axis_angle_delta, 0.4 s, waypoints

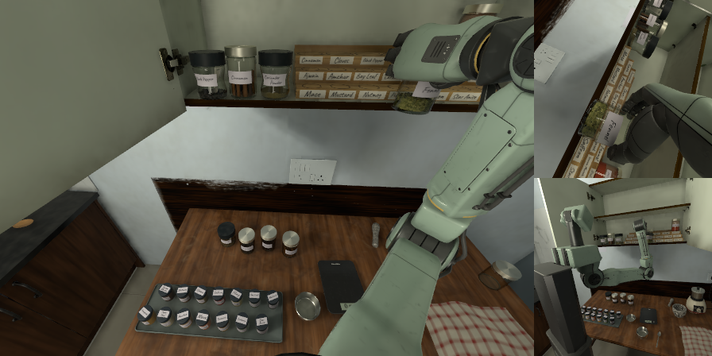R 654 -80 825, 93 -28 -25, 30 95 8, 70, tips 20 11 149, 28 100 150, 6 101 150, -16 104 146. Base. Head 24 38. Camera 110 35 904, 72 32 -62, 40 -92 0

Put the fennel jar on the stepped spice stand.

position: 1.3 -0.9 1.8; rotation: -0.02 -0.16 -0.99 1.1; gripper: 5.4; thumb: 0.0 3.1 -0.5; index: 0.0 -1.6 -0.2; middle: 0.1 -1.0 -0.1; ring: 0.0 -0.5 0.0
base: 0.0 0.0 0.0
